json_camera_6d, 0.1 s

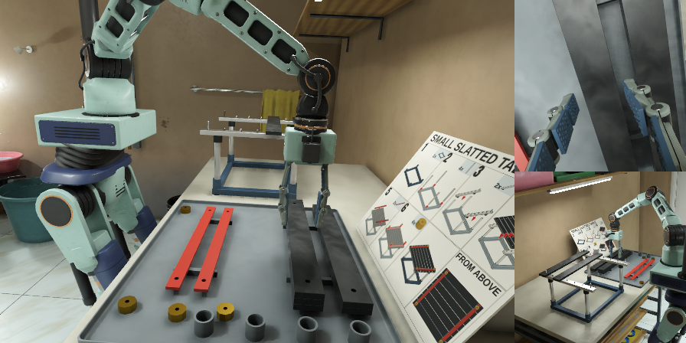R 94 93 669, -5 96 28, 100 6 -3, 58. Base. Camera 362, 5 -96 -28
{"arm": {"position": [0.094, 0.093, 0.669], "rotation": [0.049, -0.281, 0.959, 0.997, 0.064, -0.032], "gripper": 0.058}, "base": [0.000, 0.000, 0.000]}

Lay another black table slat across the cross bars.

{"arm": {"position": [0.093, 0.110, 0.674], "rotation": [0.050, -0.279, 0.959, 0.998, 0.062, -0.034], "gripper": 0.058}, "base": [0.000, 0.000, 0.000]}
